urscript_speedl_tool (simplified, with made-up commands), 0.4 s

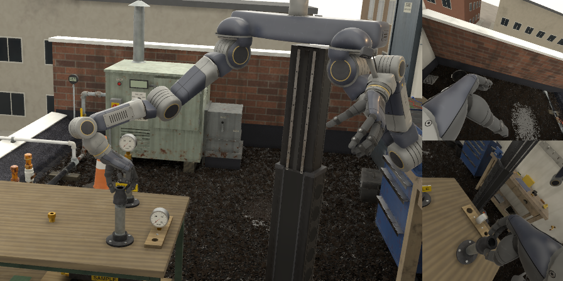R -255 618 1509, 0 100 0, 95 0 30, 32, tips 15 23 124, 23 71 125, 6 70 125, -10 41 66, -21 40 59. L 332 314 1176, -75 66 -8, -27 -20 94, 96, tips 15 12 123, 21 -106 124, 4 -106 125, -13 -107 122, -28 -104 102. Base. Camera 803, 2 28 96, 100 -5 0

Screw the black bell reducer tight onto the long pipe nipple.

right: speedl(in_tool([0.001, 0.000, -0.001, 0.00, 0.00, 0.09]), a=5)
right: rq_move(182)
right: set_thumb([0.001, 0.000, -0.002])
right: set_index([0.000, 0.001, 0.000])
right: set_middle([0.000, -0.004, -0.002])
right: set_ring([0.000, 0.000, 0.000])
right: set_little([0.000, 0.000, 0.000])
left: speedl(in_tool([0.000, 0.000, 0.000, 0.00, 0.00, 0.00]), a=5)
left: rq_move(0)
left: set_thumb([0.000, 0.000, 0.000])
left: set_index([0.000, 0.000, 0.000])
left: set_middle([0.000, 0.000, 0.000])
left: set_ring([0.000, 0.000, 0.000])
left: set_little([0.000, 0.000, 0.000])
set_base([0.000, 0.000, 0.000])
